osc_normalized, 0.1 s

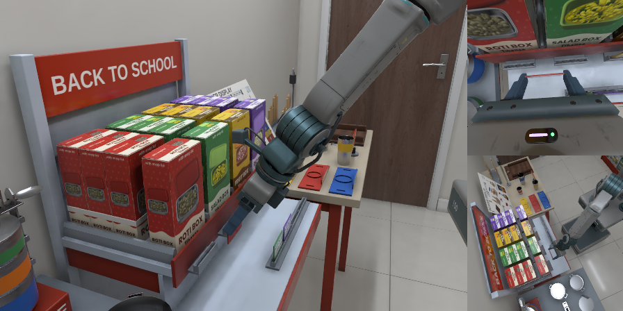R 622 193 115, 53 -6 -85, -11 -99 0, 69. Base. Camera 451 785 478, 27 -90 -35, -96 -28 -2

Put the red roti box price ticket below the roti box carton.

[0.054, 0.098, 0.002, 0.000, 0.000, 0.000, -0.17, 0.000, 0.000, 0.000]
